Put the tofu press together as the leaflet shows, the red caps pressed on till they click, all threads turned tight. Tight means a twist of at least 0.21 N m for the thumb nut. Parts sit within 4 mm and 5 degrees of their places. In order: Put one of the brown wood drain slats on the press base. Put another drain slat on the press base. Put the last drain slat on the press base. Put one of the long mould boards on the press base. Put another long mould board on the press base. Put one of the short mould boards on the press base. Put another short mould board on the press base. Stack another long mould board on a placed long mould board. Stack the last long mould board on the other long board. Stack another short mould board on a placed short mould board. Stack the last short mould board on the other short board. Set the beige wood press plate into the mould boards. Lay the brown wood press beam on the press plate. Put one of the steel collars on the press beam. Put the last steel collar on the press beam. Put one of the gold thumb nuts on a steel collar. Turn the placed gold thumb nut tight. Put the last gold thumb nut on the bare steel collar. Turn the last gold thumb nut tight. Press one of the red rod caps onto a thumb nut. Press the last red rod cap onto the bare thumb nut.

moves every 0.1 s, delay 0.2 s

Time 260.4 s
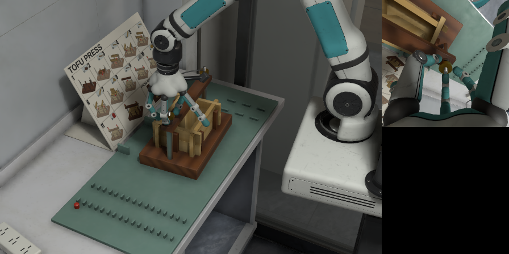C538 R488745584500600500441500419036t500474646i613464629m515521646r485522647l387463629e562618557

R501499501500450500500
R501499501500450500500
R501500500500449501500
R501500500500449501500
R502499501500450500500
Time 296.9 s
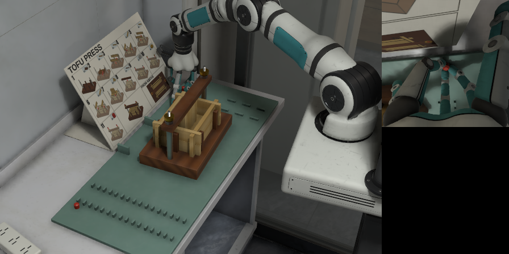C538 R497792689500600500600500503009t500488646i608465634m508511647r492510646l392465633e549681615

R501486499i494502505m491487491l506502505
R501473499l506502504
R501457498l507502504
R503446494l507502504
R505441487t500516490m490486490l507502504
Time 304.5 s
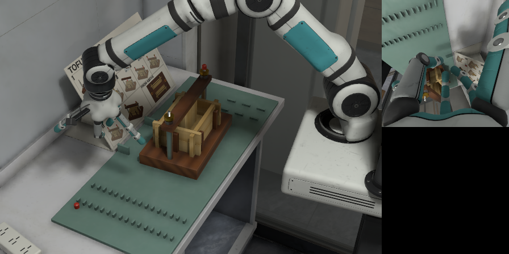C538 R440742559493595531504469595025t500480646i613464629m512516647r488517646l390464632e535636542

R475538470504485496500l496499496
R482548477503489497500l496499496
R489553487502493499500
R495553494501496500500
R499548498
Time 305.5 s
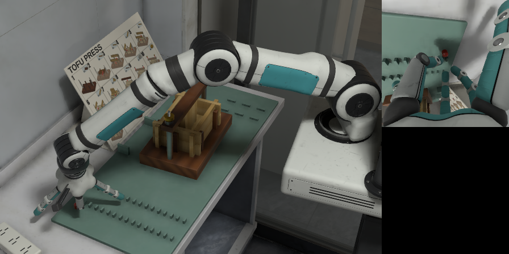C538 R426785543491593536476463590025t500480646i613464629m512516647r488517646l389464631e516669533

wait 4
R501498501
hold
hold
hold
R502501502
R502503502
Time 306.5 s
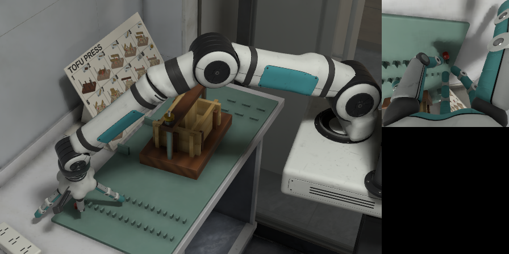C538 R426785544490593536476463590025t500480646i613464629m512516647r488517646l389464631e516669533

R502507502
R501509501
R501508501
R501504500
R501501500
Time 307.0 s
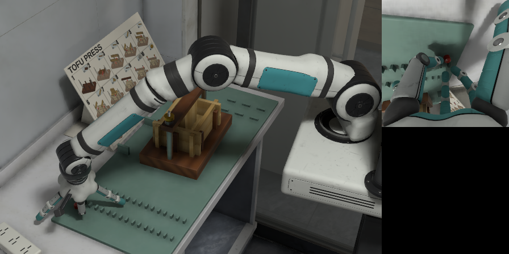C538 R426789544491593536476463590025t500480646i613464629m512516647r488517646l389464631e515672533

R501500501
R500499502
R498499504
R495499507
R493499509
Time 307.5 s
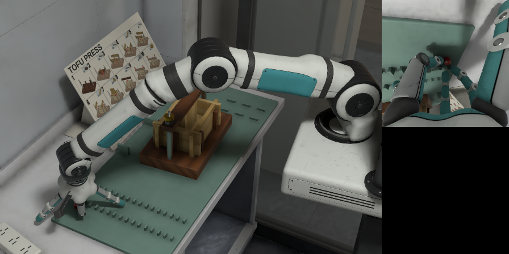C538 R425790545490593536476463590025t500480646i613464629m512516647r488517646l389464631e515673533

R491499510
R492499509
R496499506
R499498502
R502496499t500499501
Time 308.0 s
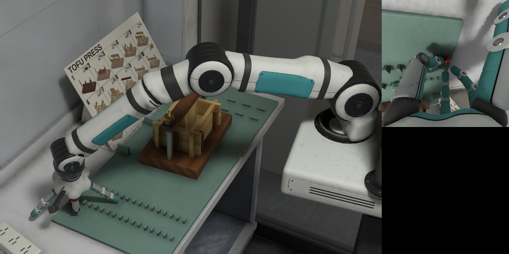C538 R421790549491593536476463590024t500480646i613464629m512516647r488517646l389464631e513677535

R503492498
R502485499
R502481500
R502486501
R501494501
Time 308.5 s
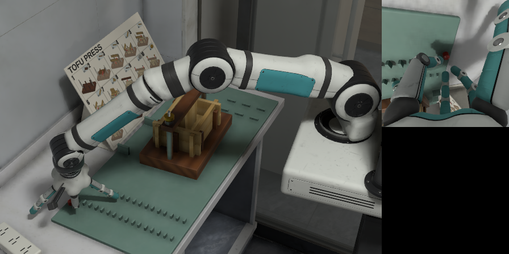C538 R421785549490593536476463590025t500479647i613464629m512516647r488517646l389464631e514673535

hold
R501499500
hold
hold
R500499500497500500500
R499500500494501499500
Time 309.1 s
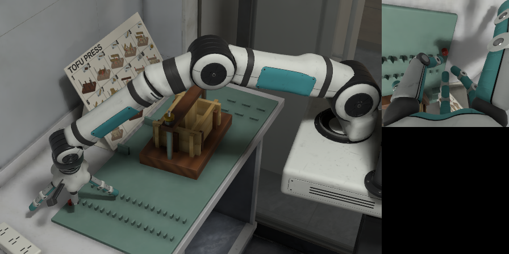C538 R421784549490593536476463590025t500479647i613464629m512516647r488517646l389464631e515672535

R499500500490502498500
R498500500487502497500
R497500500486501496500
R497501500486501497500
R497501500487502498500
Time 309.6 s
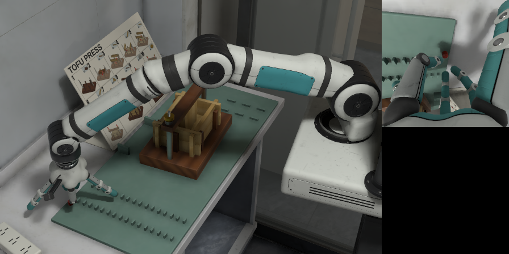C538 R420784548495598520477479595025t500479647i613464629m512516647r488517646l389464631e513675540

R499500500490502498500
R499499500493501498500
R500499499495500498500
R501499500497500499500
R501499501
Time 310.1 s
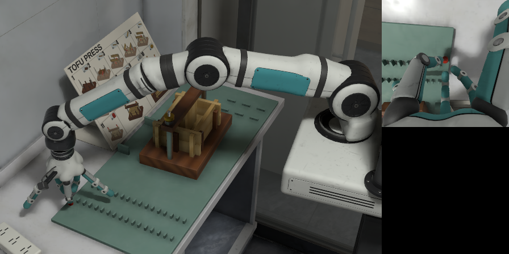C538 R419785547500600502479498598025t500479647i613464629m512516647r488517646l389464631e512681545

hold
hold
R502506501
R502512501
R502514501
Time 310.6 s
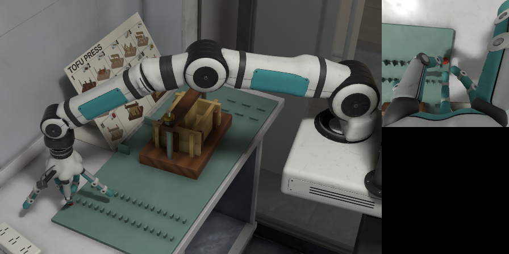C538 R418786547500600500479500598025t500479647i613464629m512516647r488517646l389464631e512682545

R501510501
R502506500
hold
hold
hold
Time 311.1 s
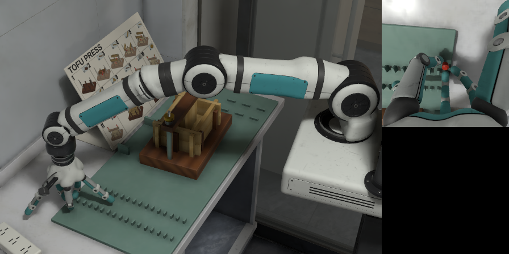C538 R419792547500600500479500598025t500480647i613464629m512516647r488517646l389464631e511685545

R501499501t500504500m498497500r502497500l498499498
Rt500505500m497496500r503496500
Rt500506500m497496500
Rt500506500m497496500r503496500
Rt500506500m497496500r503496500
Rt500506499m497495500r503496500
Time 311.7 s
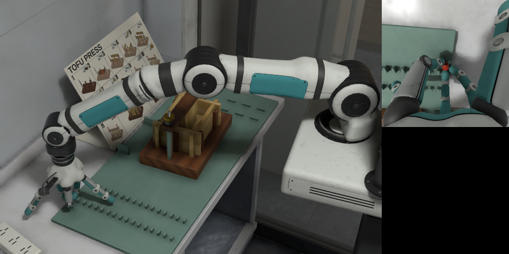C538 R419792547500600500479500598015t500485647i613464629m509512647r491513647l388464630e511685545

Rt500502499m499499499r502497500
Rt500510494i498500502m495493495r504494496l501500500
Rt500518489i495501505m491488491r508488491l503501503
Rt500524484i494502505m488484487r511484487l506502505
Rt500522485i494502505r511485488l506502505
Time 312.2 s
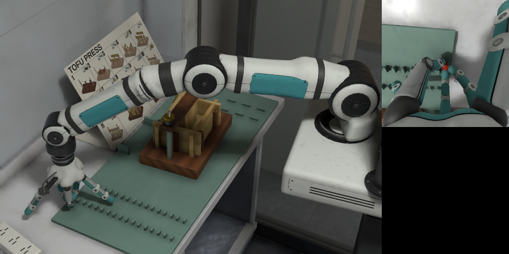C538 R419792547500600500479500598010t500487647i611464630m508511647r492511647l391464632e511685545

Ri494502505l506502505
R503494501i494502505r511485488l506502505
R507484503t500521486i494502505
R515474508i494502504
R526468514
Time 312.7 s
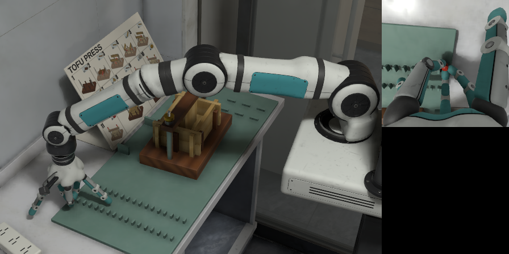C538 R420789547500600500479500598009t500488646i602467638m507510646r492511647l399467639e512681546

R535465519
R539465522i497501502r512484487
R541467523i496502503
R541467522
R541467522i498501501m489485489
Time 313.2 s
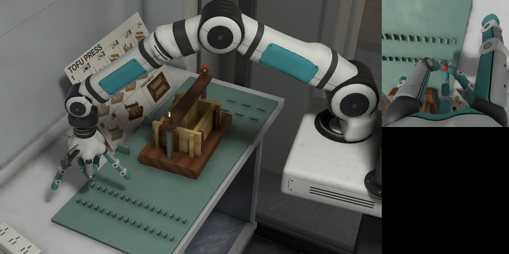C538 R438771557499600500479500598009t500488646i597469642m507510646r493511646l400467640e523652550

R541467523i501499499
R541467523
R541467523i499500500r511483487
R540467523
R540467523
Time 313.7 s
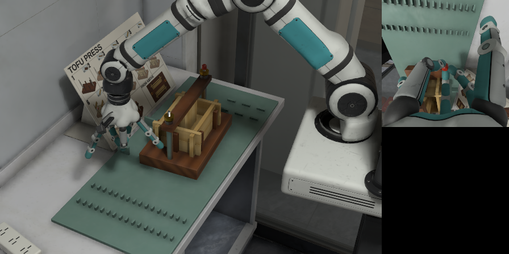C538 R460754569499600500479500598009t500488646i595469642m508510646r493511646l400467640e542631554

R540468522t500520487i497501501
R539469522
R535473520i497501501m488486489
R530479517
R522489513
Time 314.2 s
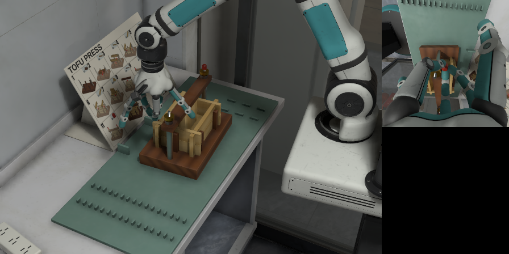C538 R481737580499600500479500598009t500488647i591470644m507510646r492511646l400467640e563618555

R513501509
R507506504
hold
hold
hold
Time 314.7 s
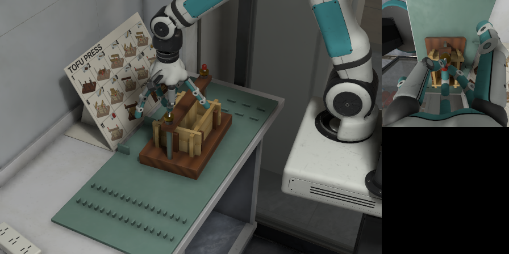C538 R488737584500600500479500598009t500488646i590471645m507510646r492511646l400467640e567616556

R501501500
R500502500
R501503500
R501503500
R501505500i499500501m490486489r513483486
R501506501
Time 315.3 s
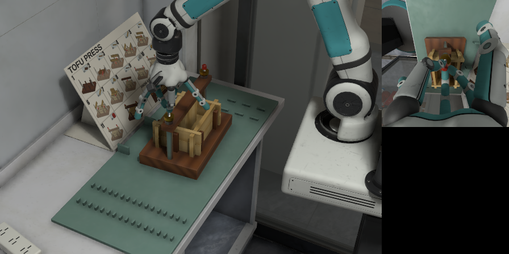C538 R488738584500600500479500598009t500488646i590471645m506510646r492511647l400467640e566616556

R502506501
R502507500
R502506500
R502504500
R502505500
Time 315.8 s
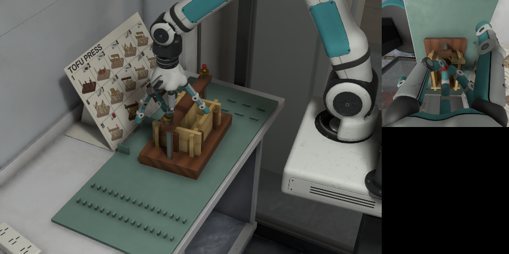C538 R488741584500600500479500598008t500488646i589471645m507510646r492511646l400467640e564617556

R502506500
R502505500500500500500
hold
R502502500
R502500500t499520487m489487491
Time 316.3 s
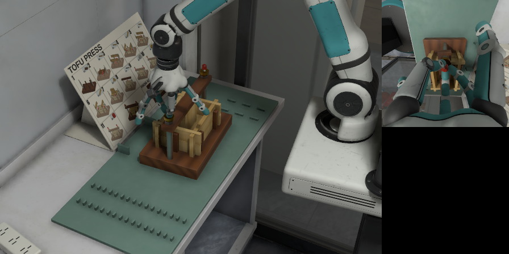C538 R487742584499600500479499598008t500488646i589471645m507510646r492511646l400467640e564617557

R502498500
R502497500
R502497500
hold
hold
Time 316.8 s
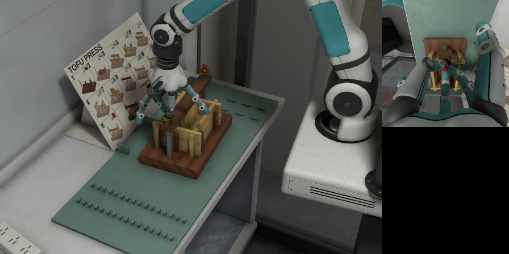C538 R488741584500600500479500598009t500488647i589471645m507510647r493511646l400467640e565617556

Rt499515491m491489492r509486490
Rt500505497m497496497r503495497
Rt500499500m501500500r500501500
Rm500501500
Rt500499500m500501500r500500499
R501497500r499500499
R501490500t500497499m501502499r498502499
R504481500t500493500i508498496m504505499r495505500l496499497
R514474495t500490500i513496492m506508499r494508500l493498495
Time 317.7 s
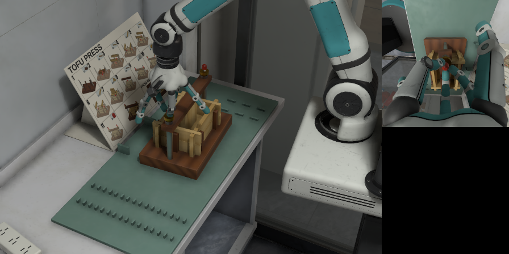C538 R488739584500600500479500598014t500486647i589471645m509513647r491514646l400467640e566616556

R525473490i515495491r495506501
R533480487t500495500i513496491l494498495
R536489486i512496491
R533496487l496499497
R527499489i506498495l496499497
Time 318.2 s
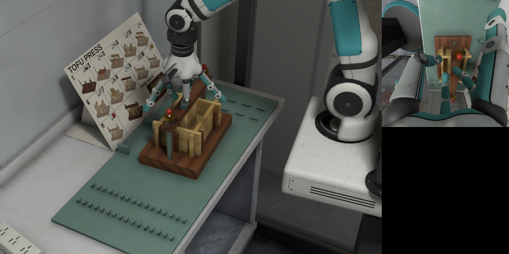C538 R501728578499600501479499598034t500475647i607465634m514520646r485520647l394466635e582611550

R520500492l496499497
R514500495l496499496
R508500498l496499496
R503499500l497499497
hold
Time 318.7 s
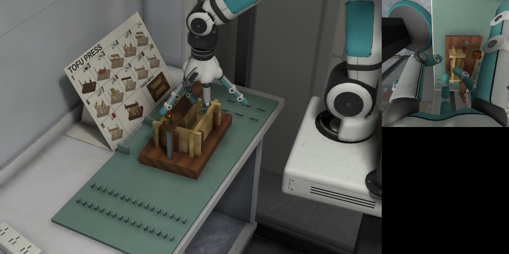C538 R511728574499600501479499598034t500475647i612464630m515521646r485521647l389464631e591609546

hold
hold
hold
R501500500
hold
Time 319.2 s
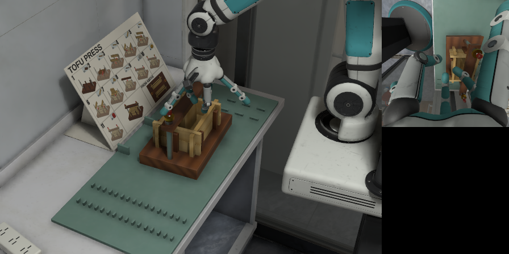C538 R511728574500600500479500598034t500475647i612464630m515521646r485521647l387464629e591609547

R501500501
hold
hold
hold
hold
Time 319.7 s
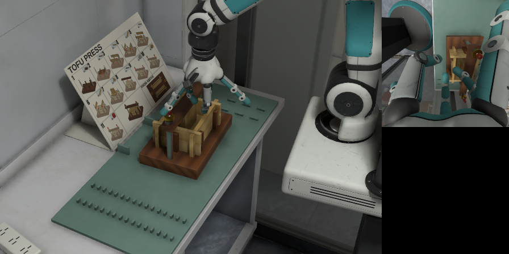C538 R511728574500600500479500598034t500475647i612464630m515521646r485521647l387464629e591609547

done
